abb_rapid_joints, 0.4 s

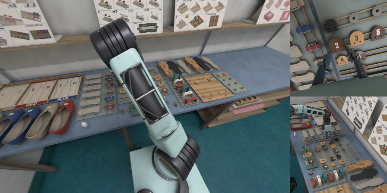R joints -32 41 -25 78 18 65 5, 589 160 49, 1 0 -100, 0 -100 0, 56. Torso joints 206. Base. Camera -5 116 552, 62 -16 -77, -25 -97 0
MoveAbsJ [-32.1,40.8,-25.4,78.1,17.7,64.5,4.6], vmax, fine, tool0;
g_MoveTo 56.3;
Set_torso [205.9];
Set_base [0.0,0.0,0.0];

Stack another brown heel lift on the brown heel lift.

MoveAbsJ [-32.9,28.5,-27.3,95.0,14.3,59.7,1.2], vmax, fine, tool0;
g_MoveTo 45.5;
